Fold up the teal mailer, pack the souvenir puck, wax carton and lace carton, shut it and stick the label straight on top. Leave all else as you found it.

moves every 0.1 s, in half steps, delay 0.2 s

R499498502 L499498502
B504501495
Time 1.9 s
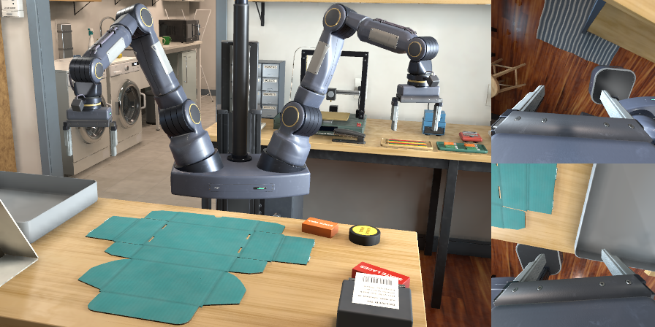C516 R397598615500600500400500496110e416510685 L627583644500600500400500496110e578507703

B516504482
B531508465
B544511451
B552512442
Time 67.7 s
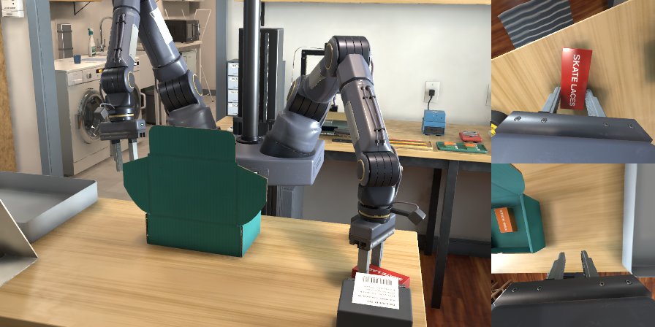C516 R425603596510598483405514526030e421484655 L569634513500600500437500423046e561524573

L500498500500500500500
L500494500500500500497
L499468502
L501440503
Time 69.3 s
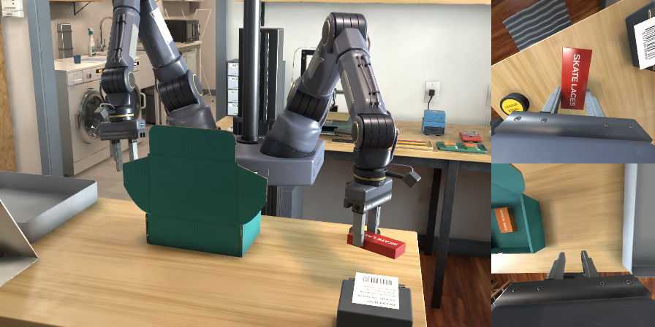C516 R426603596510598483405514526030e421484656 L565613516500600500431500428044e560512580

L432482578500538500500
L432492583500538500500
L433494581502536501500
L427496578502538501500
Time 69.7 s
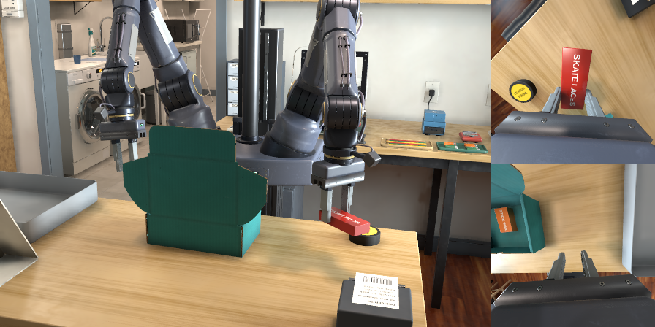C516 R425603596510598483405514526030e421484655 L553608529500600499416500445044e557500590

L422496576500540500500
L420496569500538500500
L414496562500540500500
L411496555502540501500
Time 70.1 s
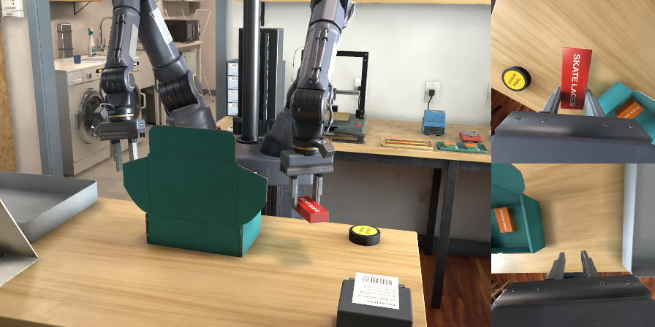C516 R425603596510598483405514526030e421484655 L535607547500600499403500474044e554493598

L403496547502540501500
L402498540500538500500
L400500535500538500500
L402508529500536500500
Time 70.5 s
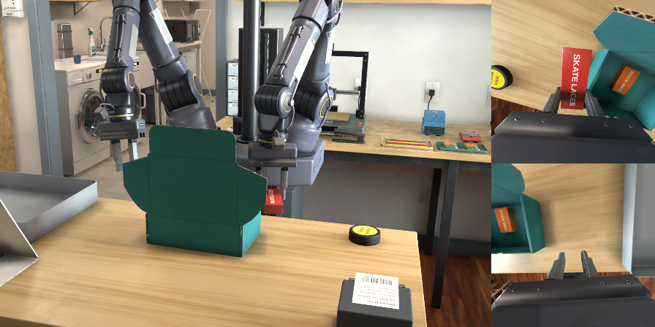C516 R425603596510598483405514526030e421484655 L519607557500600500400500499044e548490601

L413520523500532500500
L447548513500520500500
L480574501
L498588495
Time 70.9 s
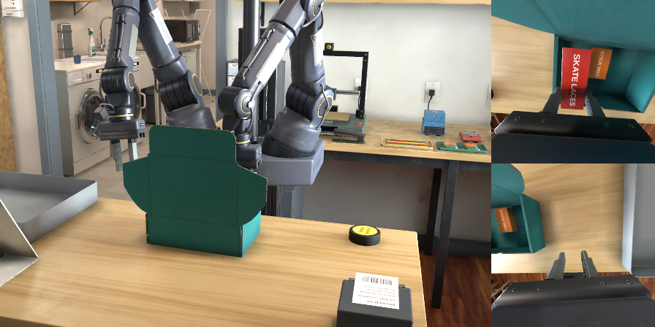C516 R425603596510598483405514526030e421484655 L497610564501600500404501527044e537493599

L500584494
L501566496499500502500
L501548496499500502507
L501530496
